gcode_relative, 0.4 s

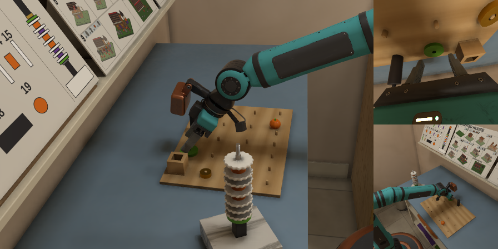R 695 -21 867, 58 3 -82, -5 100 0, 61. Camera 423 1002 1564, 22 -83 -52, -97 -22 -7

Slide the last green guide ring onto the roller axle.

G91 G1 X-0.2 Y0.4 Z-15.1
